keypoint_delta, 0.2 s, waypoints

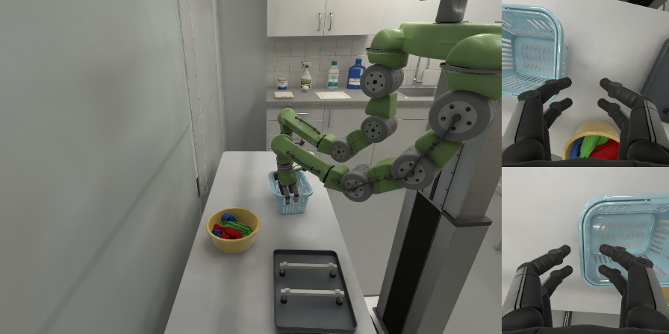R 159 666 1315, 0 100 0, 8 0 -100, 42, tips 19 -29 146, 18 29 146, -18 29 147, -18 -29 147. L 145 659 1023, 16 98 15, 19 12 -97, 42, tips 19 29 146, 18 -29 146, -18 -29 146, -18 29 147. Base. Camera 821, -1 45 89, 100 2 0

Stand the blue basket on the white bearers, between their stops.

R499500500501501500501501500t500501500i500500500m500500500r500501500 L521500557493500481494506491t500500500i500500500m500500500r500500500 B500500500
